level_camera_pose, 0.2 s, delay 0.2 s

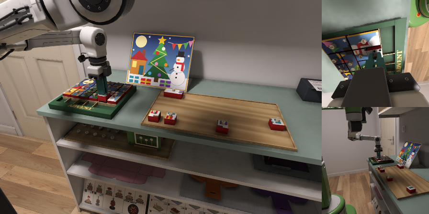R -251 395 774, 0 100 0, -27 0 -96, 12. Base. Camera 467, 0 52 85, 100 0 0
R437599443500600500473500404012 B500500500

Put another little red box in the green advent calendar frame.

R437603444500600500473500404000
